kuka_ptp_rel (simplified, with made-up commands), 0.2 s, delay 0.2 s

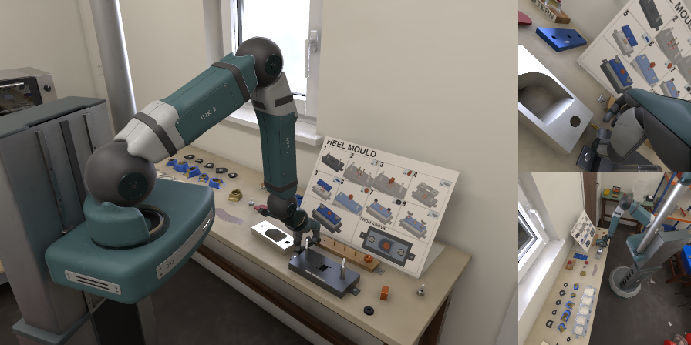R joints -59 57 118 -32 -3, 301 423 10, 3 -1 -100, 49 87 0, 6, tips 18 31 106, 18 60 107, 6 43 73. Torso joints 730. Base. Camera 479 -449 682, -31 85 -43, 94 34 -2

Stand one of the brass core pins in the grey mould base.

PTP_REL {A1 0.00, A2 1.07, A3 -0.66, A4 -0.42, A5 0.00}
GRIP(5.0)
